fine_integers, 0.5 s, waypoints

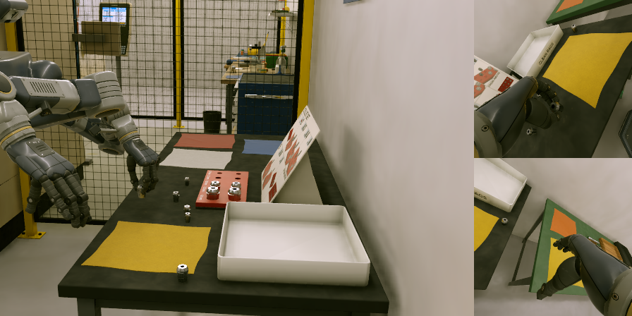R 360 -394 213, 0 0 -100, 96 -28 0, 96, tips 15 -12 123, 21 106 124, 4 106 125, -13 107 122, -28 104 102. L 386 108 86, 0 0 -100, -86 51 0, 17, tips 15 -28 124, 24 -61 126, 6 -60 125, -10 -42 56, -22 -41 51. Base. Camera 721 -1202 554, -5 96 -27, 100 6 2
35978,-39426,21264,25132,18790,19,9600,1496,-1204,12306,2111,10565,12424,395,10633,12532,-1255,10668,12163,-2814,10435,10223,38642,10841,8640,15489,-27324,37,1695,1524,-2849,12399,2386,-6070,12551,573,-6018,12519,-1030,-4174,5641,-2181,-4138,5122,0,0,0

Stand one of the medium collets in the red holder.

35948,-39348,21307,25126,18782,12,9600,1492,-1200,12307,2112,10562,12425,393,10631,12533,-1256,10666,12164,-2815,10434,10224,42720,18790,8760,15737,-27167,-97,195,1714,-4543,11899,2237,-5276,12329,537,-5258,12213,-1065,-4300,5580,-2139,-4130,5128,-19,6,-1
